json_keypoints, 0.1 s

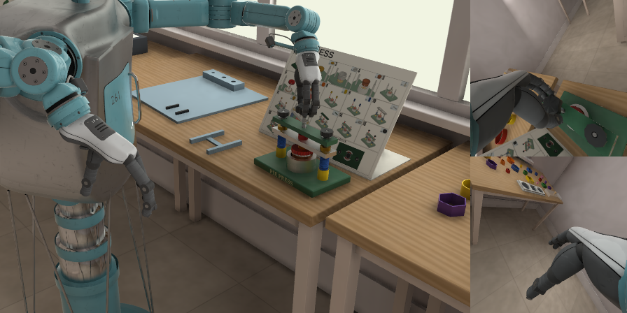R 270 -479 258, 0 0 -100, 96 -29 0, 96, tips 15 -12 123, 21 106 124, 4 106 125. L 571 126 189, 0 0 -100, -31 95 0, 44, tips 15 -16 125, 24 -75 125, 7 -75 126. Base. Camera 528 -1223 710, -9 89 -44, 99 10 1
{"right": {"points": [270.8, -478.5, 378.1, 215.0, -461.5, 258.2, 325.9, -495.6, 257.9], "thumb": [15.0, -12.0, 123.1], "index": [21.2, 105.6, 124.2], "middle": [4.0, 106.3, 125.3]}, "left": {"points": [571.0, 125.9, 309.5, 561.1, 156.2, 189.3, 580.8, 94.8, 189.6], "thumb": [14.8, -16.0, 124.5], "index": [24.2, -75.3, 125.3], "middle": [6.8, -75.5, 125.9]}, "base": [0.0, 0.0, 0.000]}

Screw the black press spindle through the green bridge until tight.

{"right": {"points": [270.8, -478.9, 378.0, 215.0, -461.9, 258.2, 325.9, -496.0, 257.9]}, "left": {"points": [570.0, 126.0, 309.5, 546.4, 154.1, 189.1, 595.8, 96.9, 189.8], "thumb": [14.8, -12.0, 124.5], "index": [24.2, -81.3, 125.6], "middle": [6.8, -83.5, 124.9]}}
